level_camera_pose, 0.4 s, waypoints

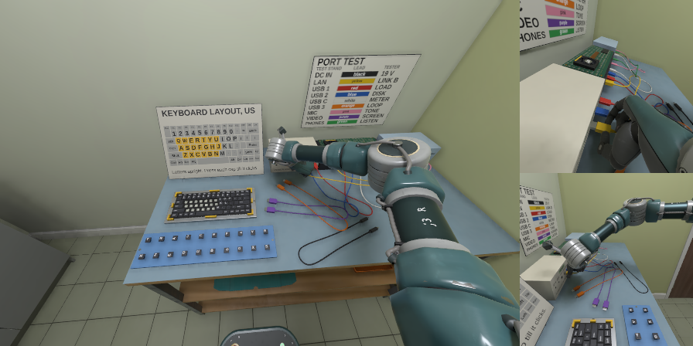R 177 528 546, 8 92 38, 100 -6 -5, 3, tips 17 33 107, 19 58 109, 6 45 62, -10 43 56, -22 42 51. Base. Head -4 45. Camera 569, 0 71 71, 100 0 0
R544632387508592538600494495003t500500500i500500500m500500500r500500500l500500500 B500500500 E500500

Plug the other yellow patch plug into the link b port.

R545631388517591538599483496000t502513493i503486492r500499500l501499501
